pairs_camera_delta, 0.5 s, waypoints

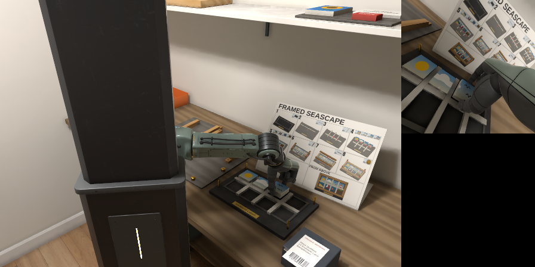R 288 195 1154, 2 88 47, 73 -34 60, 33, tips 19 20 149, 19 90 150, 8 54 76, -13 51 67. Base. Camera 782, -3 -88 -47

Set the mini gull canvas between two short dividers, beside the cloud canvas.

position x=+0 y=+3 z=+1 rotation rx=-0.3 ry=+0.2 rz=-0.4 grip=-15 thumb thumb_x=+0 thumb_y=+11 thumb_z=-1 index index_x=+1 index_y=-11 index_z=-1 middle middle_x=+0 middle_y=+0 middle_z=+0 ring ring_x=+0 ring_y=+0 ring_z=+0 | base forward=+0 left=+0 turn_left=+0.0
